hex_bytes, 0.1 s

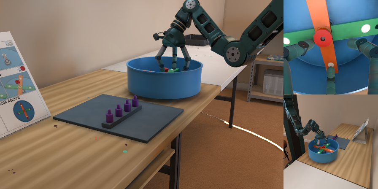R 129 271 1164, 0 100 0, 94 0 34, 75, tips 0 -46 152, 40 23 153, -40 23 152. Base. Camera 370, 0 31 95, 100 -1 0

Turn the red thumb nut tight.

8398138068008008007DE800800800800800800800800800800800800
